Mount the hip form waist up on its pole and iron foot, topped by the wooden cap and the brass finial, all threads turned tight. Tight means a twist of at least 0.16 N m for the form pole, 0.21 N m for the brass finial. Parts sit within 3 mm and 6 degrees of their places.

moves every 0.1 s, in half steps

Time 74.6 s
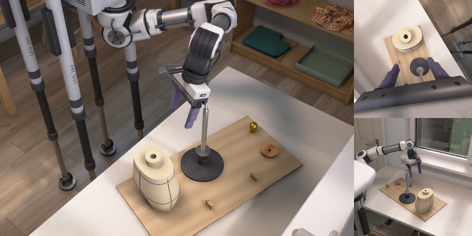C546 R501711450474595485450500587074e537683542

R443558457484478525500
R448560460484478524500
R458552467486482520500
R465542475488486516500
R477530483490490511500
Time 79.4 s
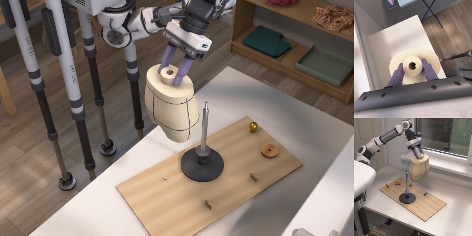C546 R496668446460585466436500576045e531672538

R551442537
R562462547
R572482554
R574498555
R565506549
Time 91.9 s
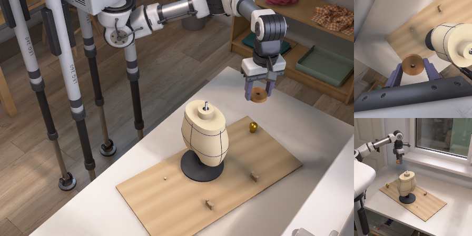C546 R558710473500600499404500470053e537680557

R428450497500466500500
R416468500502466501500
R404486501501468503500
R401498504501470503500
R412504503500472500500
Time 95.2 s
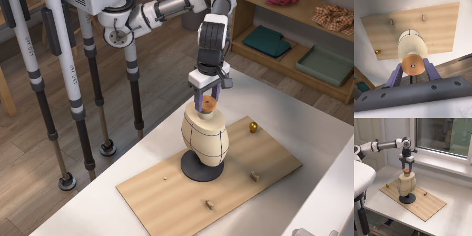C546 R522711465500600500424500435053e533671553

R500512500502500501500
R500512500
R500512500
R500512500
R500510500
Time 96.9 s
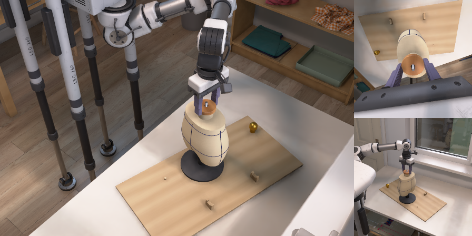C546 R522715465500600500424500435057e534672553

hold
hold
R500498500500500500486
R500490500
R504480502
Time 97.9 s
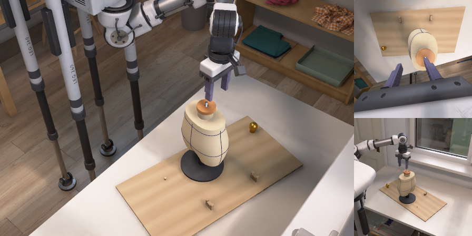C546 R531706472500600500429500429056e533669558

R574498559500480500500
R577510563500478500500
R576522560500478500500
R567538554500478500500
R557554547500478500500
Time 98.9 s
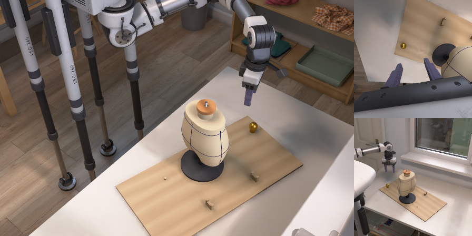C546 R560735495500600500463500407056e535682581

R530598525501478498500e508550521
R529596523501478498500
R527588522500480500500
R522572519500484500500
R517554515500488500500
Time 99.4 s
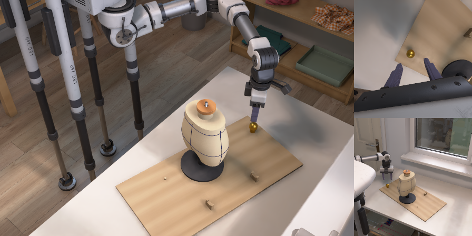C546 R567758501500600500480500402056e536694586

R512536508499492497500
R506522505499496497500
R501510503500498500500
hold
hold
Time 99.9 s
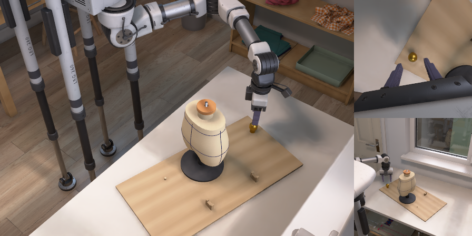C546 R569762502500600500483500401056e536697586

R500506500
R500516500
R500526500
R501532498
R501540498
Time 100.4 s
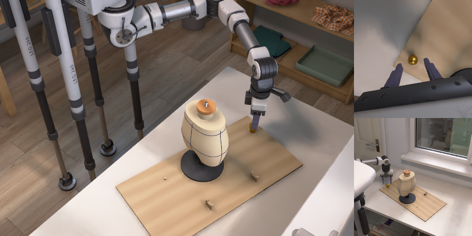C546 R569768502500600500483500401056e537699586

R500544500
R500538500
R500530500
R500522500
R502512501
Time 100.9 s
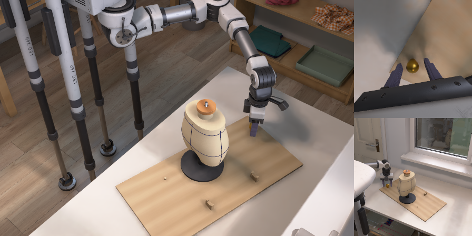C546 R569777502500600500483500401056e537704586

R502506501
hold
hold
R500498500500500500465
hold
hold
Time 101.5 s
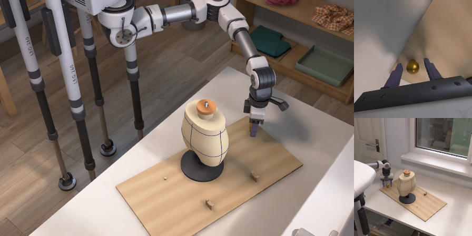C546 R569777502500600500483500401056e537704586

hold
hold
hold
hold
hold
R500492500
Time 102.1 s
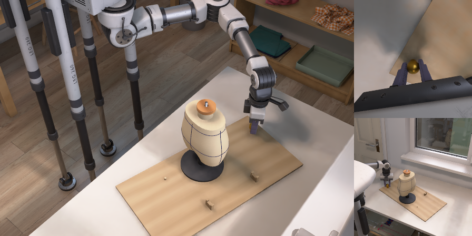C546 R569777502500600500483500401029e537704586

R498480499500500500490
R498462499
R496446498500496500500
R494428495500492500500
R491414491500488500500
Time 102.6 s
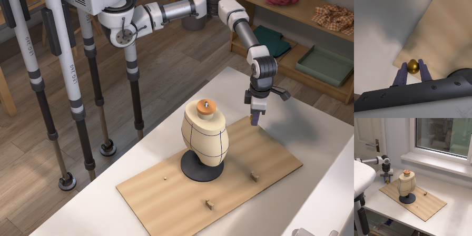C546 R568763501500600500487500401029e537698586

R484404488500482500500
R479400483500478500500
R476400480502474501500e493452486
R474400479501470503500
R473400478499468502500
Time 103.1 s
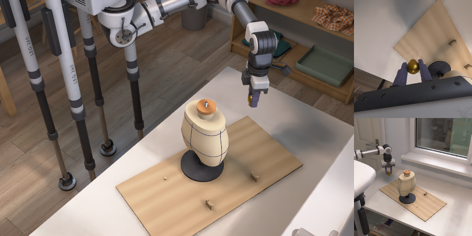C546 R562737496500600500511500401029e535684583

R473400478500468500500
R473400478500470500500
R472402476500470500500
R470408475500468500500e491464472
R465416472500468500500e498480468
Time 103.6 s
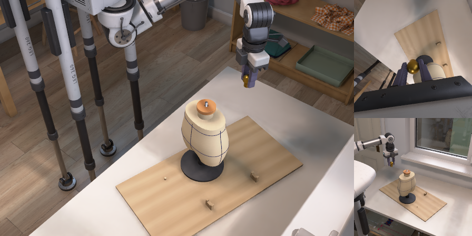C546 R554711490500600499539499408029e531671577

R456434466502470501500e495476464
R449450458502470501500e492470461
R439468451500470500500e503490457
R431484445500468500500e504496453
R428498442499470502500e501494452
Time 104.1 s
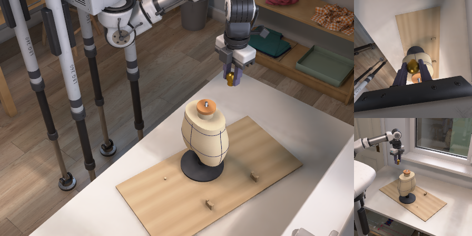C546 R538701478501600500564500423029e531666566

R430504442499472502500e507506448
R439506451500476500500e507510452
R452506462500482500500
R466504473500488500500
R477502483500492500500
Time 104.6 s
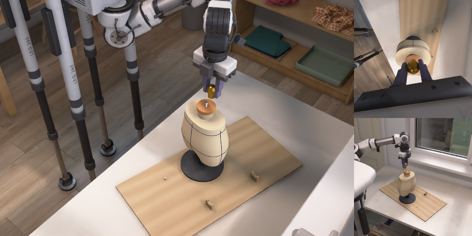C546 R525703467501600500576500435029e531666555

hold
hold
R500498500
hold
hold
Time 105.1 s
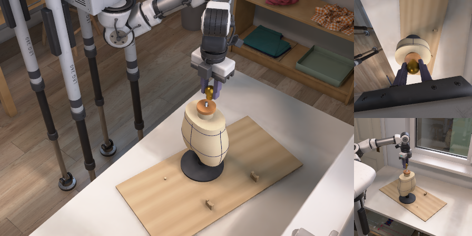C546 R524703466500600500577500436029e531665554

R496502498
R493504497
R492506494
R494508495499498502500
R493508497
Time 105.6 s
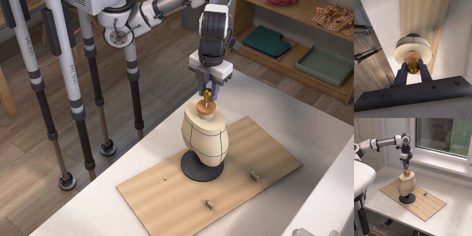C546 R522705465500600500577500436029e531666553

R495508497
R496508498
R500510500
R500512500
R500512500
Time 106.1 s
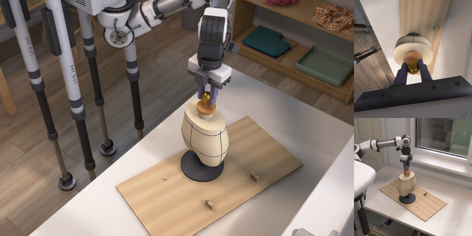C546 R522707465500600499577500436029e531667553

R500512500
hold
hold
R500500500
hold
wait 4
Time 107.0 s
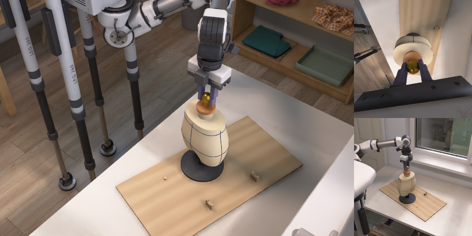C546 R522708465500600499577500436029e531667553

R499500502500524500506
R499500502500550500500
R500500500500578500500
R499500502500600500500
R499500502500610500500
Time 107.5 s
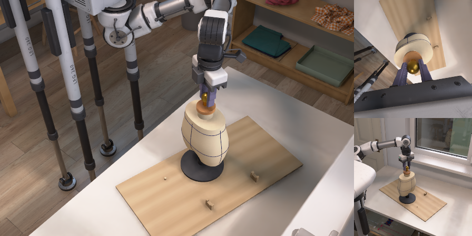C546 R522708465500600500534500406029e534672552

R499500502498612499500
R499500502498612499500
R499500502498612499500e505514498
R499500502499612502500e502504501
R499500502499612502500e500498504
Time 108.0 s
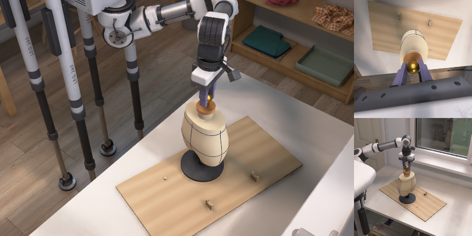C546 R522708465500600500437500422029e536677550

R499500502497612501500
R499500502497612501500e500500504
R499500502497612501500
R500500504500610500500e497494505
R501500503500612500500e499498502
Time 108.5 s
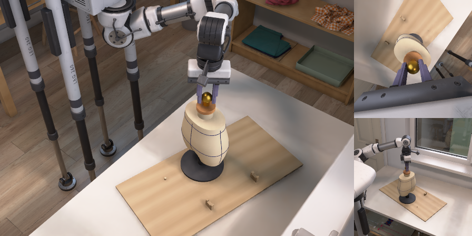C546 R522708464500600499401500514029e536678550

R500500504500612500500e500498504
R501500503500612500500e501502503
R503500504500610500500e498496504
R501500503498612499500e500498504
R501500503498612499500e503506504
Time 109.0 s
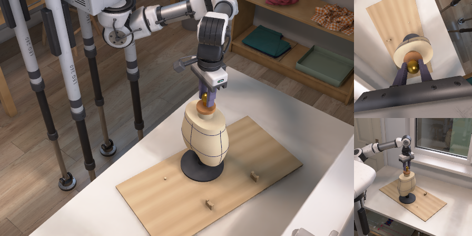C546 R522708465500600500461500592029e536678550

R504500502498612499500e501500503
R504500502498610499500e500500504
R502500501498610499500e499496506
R502500501498612499500
R502500501497612501500e500500504
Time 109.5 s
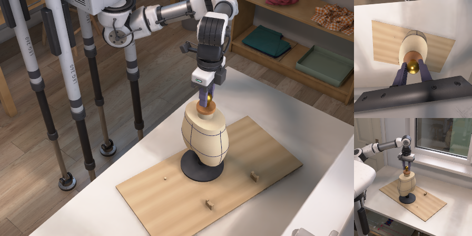C546 R522708465500600500559500581029e536678549

R502500501497608501500e500500504
R502500501498588499500
R502500501498564499500
R502500501499536502500
hold
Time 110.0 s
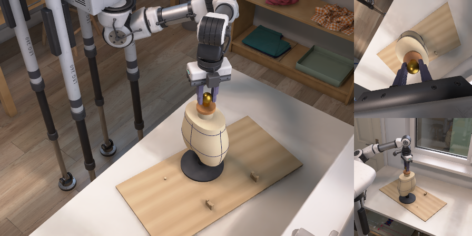C546 R522708465500600500597500523029e537680549

hold
hold
R500502500500498500510
R500502500500498500509
hold
hold
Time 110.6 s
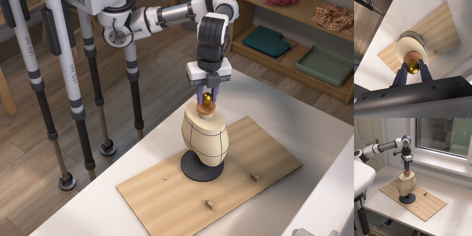C546 R522708465500600500597500523036e537681549

hold
hold
R500498500500488500500
R500498500500466500500
R500500500500436500500
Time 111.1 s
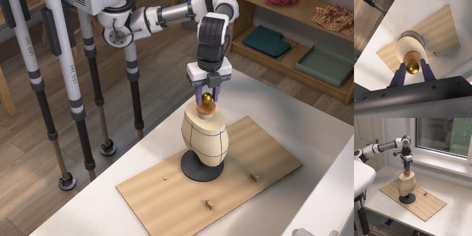C546 R522708465500600500594500534038e537680549

R500500500500410500500
R498500499500394500500
R498500499502388501500e482458514
R500500500502386501500
R501498498500386500500e490478506
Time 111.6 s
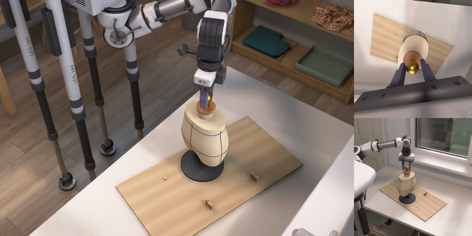C546 R522708465500600500528500596038e533670552

R501498498500388500500e496490503
R498500499500388500500e502502501
R500500500500388500500e500500500
R498500499499388502500e503506499
R500500500502386501500e497496501
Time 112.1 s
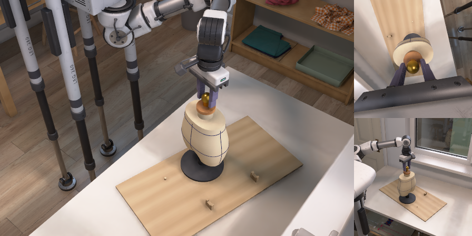C546 R521708465500600499431501573038e533670553

R498502499502386501500e501500498
R499500497500388500500e497494501
R500500500500388500500e500502500
R502500501502386501500e503506499
R500500500502386501500e503504499
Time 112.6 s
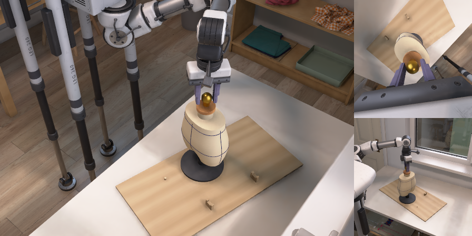C546 R521708465500600500403500477038e533670552

R500500500500388500500e499496502
R500500500500388500500e499498502
R500500500502386501500e497496501
R500500500502386501500e498498499
R498500499500388500500e503506499
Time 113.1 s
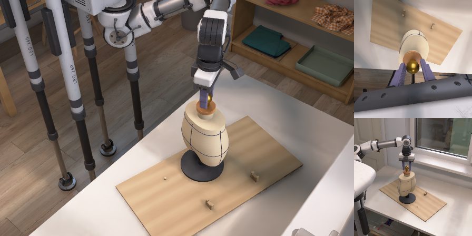C546 R522708465500600500471500404038e532669553

R500500500500388500500e500500500
R500500500502388501500e501500498
R500500500502386501500e497494501
R500500500502400501500
R500500500500422500500
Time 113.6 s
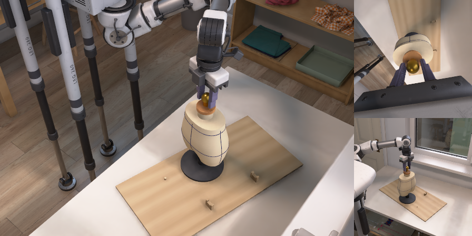C546 R521708464500600500566500425038e532667553

R500498500500450500500
R500500500500478500500
hold
hold
R500500500500500500487
hold
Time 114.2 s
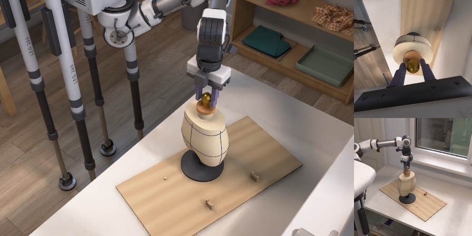C546 R521708464500600499581500441038e530664554

hold
hold
hold
hold
R500500500500512500495
R500500500500534500500
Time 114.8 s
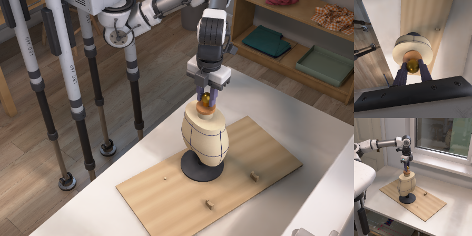C546 R521708464500600500579500439029e530665553

R500500500500564500500
R499500502500592500500e520540490
R500500500498608499500
R500500500498612499500
R500500500498612499500
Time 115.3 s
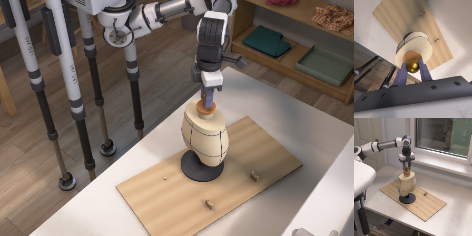C546 R521708465500600500509500400029e535674551

R500500500497612501500
R501500498497612501500e504514495
R499500497497614501500
R499500497497614501500e500500504
R499500497497614501500e501500503
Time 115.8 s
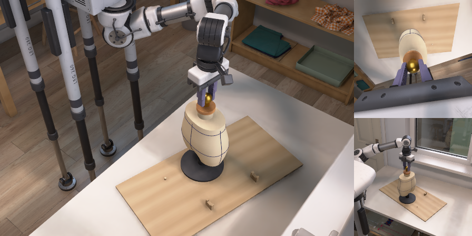C546 R522708465500600501419501442029e536678549

R499500497497612501500e499496506
R499500497497612501500e501502503
R499500497496614503500e498496504
R497500496496614503500e501502503
R497500496497612501500e502504501
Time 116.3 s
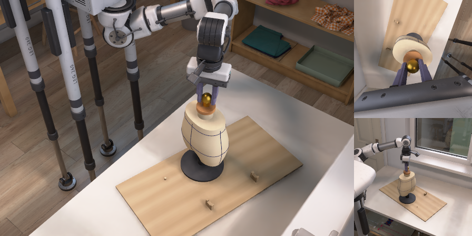C546 R522708465501600500409501541029e536678550

R497500496499614502500e501502498
R496500498499614502500e499498502
R496500498497614501500e499498502
R496500498499614502500
R495500497499612502500e500500500
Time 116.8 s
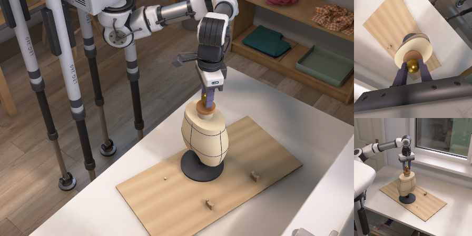C546 R522708465500600500490500599029e536679549

R495500497497612501500e499498502
R496500500497614501500e497492505
R496500498497614501500
R496500500497614501500e501500503
R496500500497602501500e498496504
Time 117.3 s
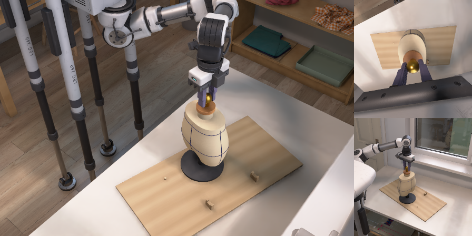C546 R522708464500600500581500559029e536678549

R496500500497578501500
R497500501499550502500
R497500501499522502500
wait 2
R500500500500500500500
hold
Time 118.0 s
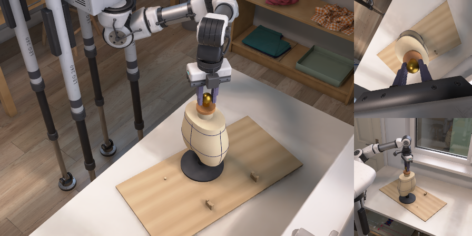C546 R522708464501600500597500523029e536679549

hold
hold
R500500500500500500510
R500500500500500500509
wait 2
R500500500500498500500
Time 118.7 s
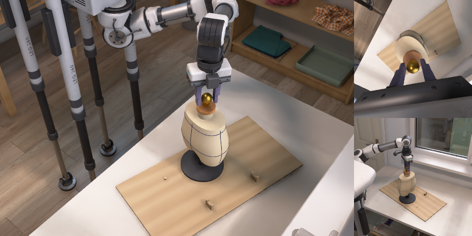C546 R522708464500600500597500523038e536679549

R497500501499480502500
R497500501499458502500
R499500502500428500500
R500500500502402501500
R500500500502390501500
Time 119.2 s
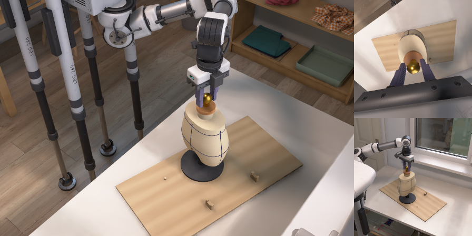C546 R521708465500600499575500567038e535675551

R500500500502388501500
R500500500500388500500
R500498500500388500500e493484506
R500500500502388501500e503506499
R501500498502386501500e501504498
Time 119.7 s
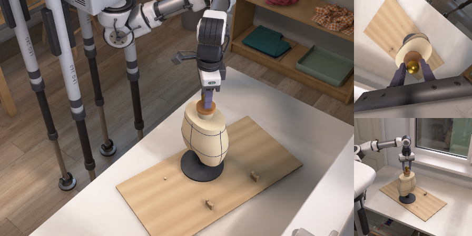C546 R521708465500600500481500598038e533670552

R501500498500386500500e500502500
R499498502500388500500e498496504
R499500502500388500500e502500501
R500500500502386501500e500498500
R499502497502386501500e504508497
